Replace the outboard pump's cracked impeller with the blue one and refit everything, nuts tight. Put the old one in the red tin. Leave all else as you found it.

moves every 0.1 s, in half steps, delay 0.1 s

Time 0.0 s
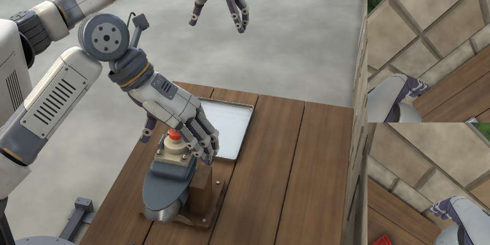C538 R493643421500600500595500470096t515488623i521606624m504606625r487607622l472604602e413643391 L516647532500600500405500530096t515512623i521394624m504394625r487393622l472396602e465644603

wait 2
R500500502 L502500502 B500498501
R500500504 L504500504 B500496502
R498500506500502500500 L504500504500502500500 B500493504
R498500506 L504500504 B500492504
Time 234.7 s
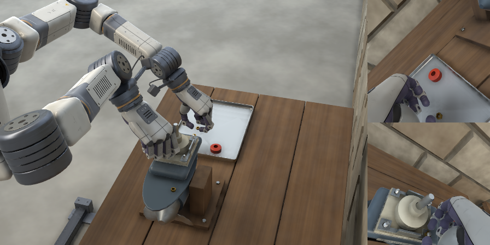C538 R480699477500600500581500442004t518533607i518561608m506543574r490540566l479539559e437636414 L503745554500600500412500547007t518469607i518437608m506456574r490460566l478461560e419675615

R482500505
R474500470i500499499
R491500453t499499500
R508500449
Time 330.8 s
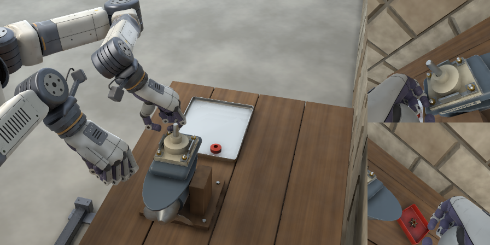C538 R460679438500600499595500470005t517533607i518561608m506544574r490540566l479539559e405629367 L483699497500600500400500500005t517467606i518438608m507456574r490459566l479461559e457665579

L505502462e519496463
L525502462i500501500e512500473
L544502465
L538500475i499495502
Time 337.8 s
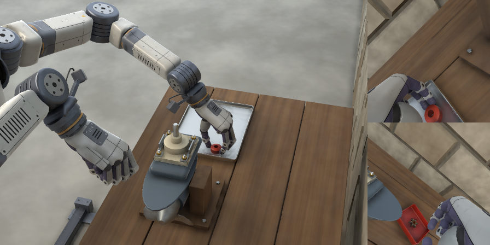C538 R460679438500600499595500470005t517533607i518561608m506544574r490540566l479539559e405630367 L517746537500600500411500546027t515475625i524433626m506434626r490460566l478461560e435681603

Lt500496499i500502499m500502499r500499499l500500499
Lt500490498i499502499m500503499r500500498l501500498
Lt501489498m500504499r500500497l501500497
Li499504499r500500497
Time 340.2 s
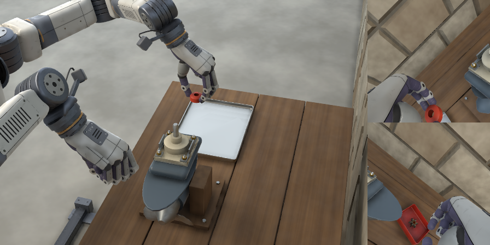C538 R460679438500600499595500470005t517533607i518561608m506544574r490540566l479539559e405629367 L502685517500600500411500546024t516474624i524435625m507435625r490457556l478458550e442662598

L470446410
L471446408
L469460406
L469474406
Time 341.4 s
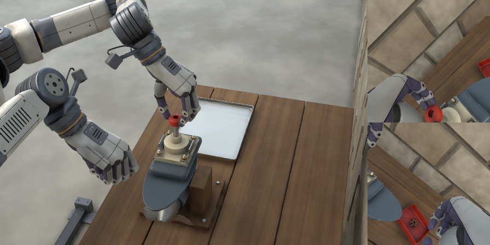C538 R460679438500600499595500470005t517533607i518561608m506544574r490540566l479539559e405630367 L491677483500600500411500546024t516474624i524435625m507435625r490457556l478458550e459654573

hold
hold
L500502502
L498504502
L498508502
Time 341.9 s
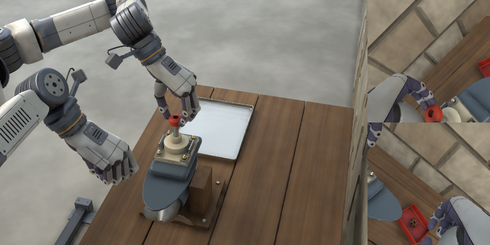C538 R460679437500600499595500470005t517533607i518561608m506544574r490540566l479539559e405630367 L491677483500600500411500546024t516474624i524435625m507435625r490457556l478458550e459654574

L500510502
L500512500
L500512500
L500508500t502488498
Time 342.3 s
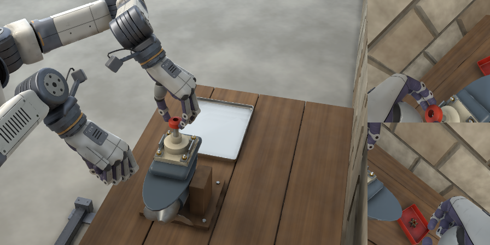C538 R460679437500600499595500470005t517533607i518561608m506544574r490540566l479539559e405630367 L491680483500600500411500546024t516474624i524435625m507435625r490457556l478458550e459656574

hold
L500500500
hold
L500502500
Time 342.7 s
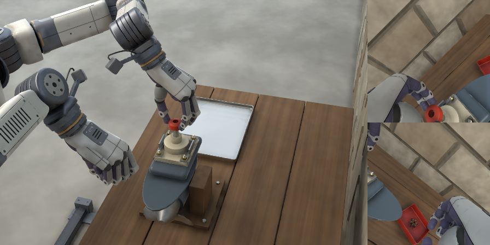C538 R460679438500600499595500470005t517533607i518561608m506544574r490540566l479539559e405630367 L491680483500600500411500546024t517474625i524435625m507435625r490457556l478458550e459656574

L500514500
L500524500
L500526500
L500522500
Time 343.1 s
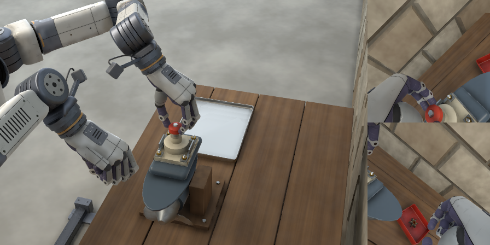C538 R460679438500600499595500470005t517533607i518561608m506544574r490540566l479539559e405630367 L491684483500600500411500546024t517474625i524435625m507435625r490457556l478458550e459658575

L500516500
L500510500
L500506500
hold
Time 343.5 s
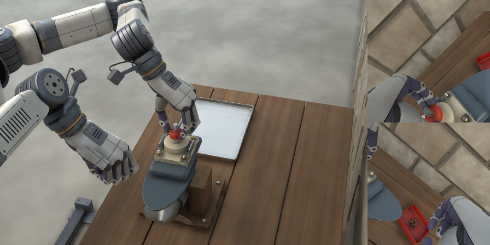C538 R460679438500600499595500470005t517533607i518561608m506544574r490540566l479539559e405630367 L491687483500600500411500546024t517474625i524435625m507435625r490457556l478458550e458659575

hold
Lt500494498i499503499m500503499
Lt500501500i500501500m500501500
Lt500502500i500498500m500498500
Lt500504500i500496500m500495500
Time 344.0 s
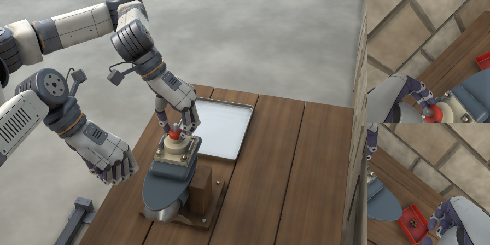C538 R460679437500600499595500470005t517533607i518561608m506544574r490540566l479539559e405630367 L491687483500600500411500546027t516476625i524434625m507435625r490457556l478458550e458659575

Lt500509500i500489500m500489500r500501502l500501501
Lt499511500i500488500m500487500r500504504l501502505
Lt499508500r500501505l500502504
Lt499503500r500501503l501502506
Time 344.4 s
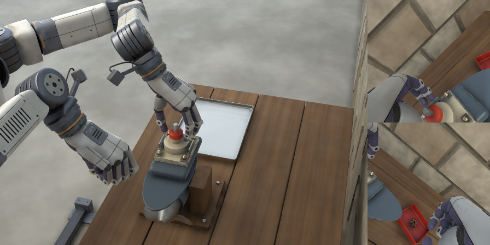C538 R460679437500600499595500470005t517533607i518561608m506544574r490540566l479539559e405630367 L491687483500600500411500546049t516486625i524422625m507422625r490460559l478460554e458659575

Lr499499505
Ll501501504
hold
Lr500500502
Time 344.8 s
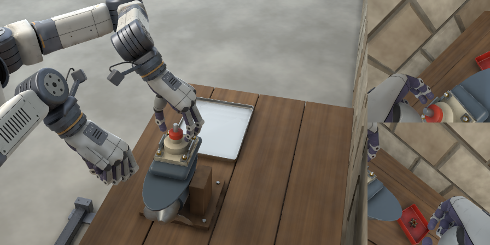C538 R460679438500600499595500470005t517533607i518561608m506544574r490540566l479539559e405630367 L491687483500600500411500546051t515486625i524421625m507420625r490459564l479461559e458659575

L500494500
L500482500
L500462500r500501501
L500442500
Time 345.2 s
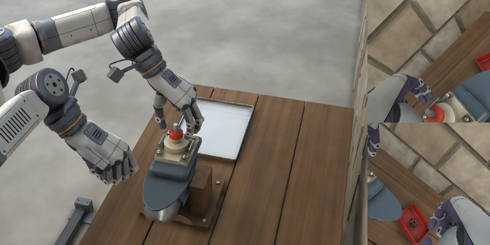C538 R460679438500600499595500470005t517533607i518561608m506544574r490540566l479539559e405630367 L491683483500600500411500546051t515486625i524421625m507420625r490459565l479461559e459658575

L497442518e491466511
L494462553e477482542
L490480583e463500569
L489486599
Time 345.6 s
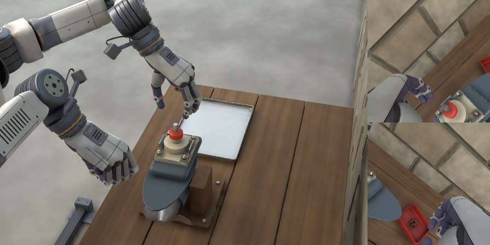C538 R460679437500600500595500470005t517533607i518561608m506544574r490540566l479539559e405630367 L489674493500600500411500546051t515486625i524421625m507420625r490460566l479461559e454654583

L489486601
L487484599
L487484595
L489486593
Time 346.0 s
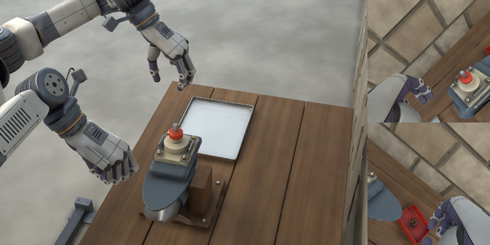C538 R460679437500600500595500470005t517533607i518561608m506544574r490540566l479539559e405630367 L487670515500600500411500546051t515486625i524421625m507420625r490460566l479461559e441657599

L490488583
L493490565
L497492540
L499496516
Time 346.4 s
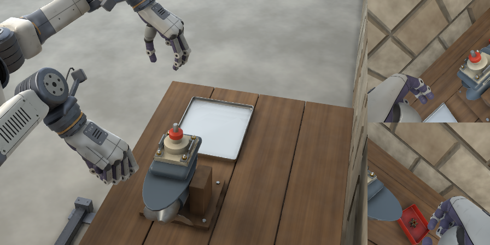C538 R460679438500600499595500470005t517533607i518561608m506544574r490540566l479539559e405630367 L485668529500600500411500546051t515486625i524421625m507420625r490460566l479461559e433658607

hold
hold
hold
hold
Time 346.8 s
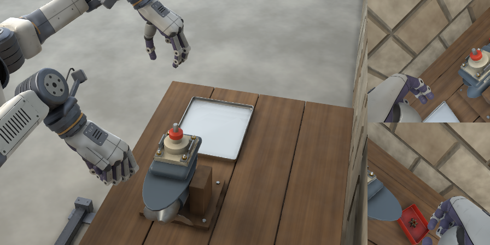C538 R460679437500600499595500470005t517533607i518561608m506544574r490540566l479539559e405630367 L485668530500600500411500546051t515486625i524421625m507420625r490460566l479461559e431658608

hold
hold
hold
hold
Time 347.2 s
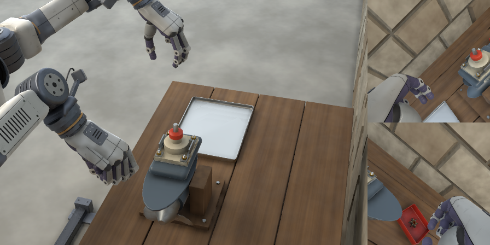C538 R460679437500600499595500470005t517533607i518561608m506544574r490540566l479539559e405630367 L485668530500600500411500546051t515486625i524421625m507420625r490460566l479461559e431658608

hold
hold
hold
hold
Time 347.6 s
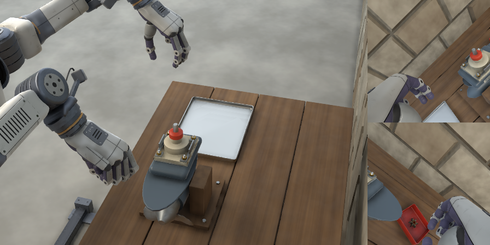C538 R460679437500600499595500470005t517533607i518561608m506544574r490540566l479539559e405630367 L485668530500600500411500546051t515486625i524421625m507420625r490460566l479461559e431658608

done
